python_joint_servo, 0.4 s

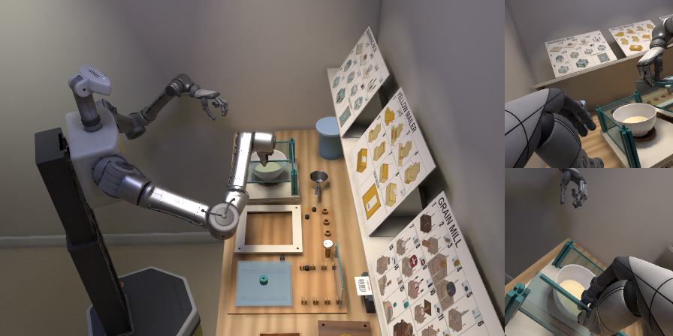R joints 55 48 -37 107 81 -71 -9, 661 -124 213, 6 7 -100, 37 92 9, 0, tips 17 42 134, 26 57 135, 7 57 135, -11 47 60. L joints 16 43 7 127 72 -69 13, 589 265 236, 19 -52 -83, -81 40 -44, 40, tips 14 -23 134, 26 -79 135, 7 -79 135, -11 -43 71. Torso joints 772. Base. Camera 139 -1576 1432, 24 74 -63, 93 -35 -6
right.servo_j([0.953, 0.840, -0.639, 1.873, 1.417, -1.237, -0.163])
right.gripper.move(0.000)
right.move_thumb(0.017, 0.042, 0.134)
right.move_index(0.026, 0.057, 0.135)
right.move_middle(0.007, 0.057, 0.135)
right.move_ring(-0.011, 0.047, 0.060)
left.servo_j([0.286, 0.744, 0.118, 2.225, 1.261, -1.196, 0.229])
left.gripper.move(0.040)
left.move_thumb(0.014, -0.023, 0.134)
left.move_index(0.026, -0.079, 0.135)
left.move_middle(0.007, -0.079, 0.135)
left.move_ring(-0.011, -0.043, 0.071)
torso.move(0.772)
base.move(0.000, 0.000, 0.000)

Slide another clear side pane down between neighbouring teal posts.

right.servo_j([0.882, 0.816, -0.674, 1.861, 1.354, -1.178, -0.202])
right.move_thumb(0.015, 0.057, 0.128)
right.move_index(0.023, 0.048, 0.132)
right.move_middle(0.007, 0.051, 0.132)
right.move_ring(-0.011, 0.046, 0.061)
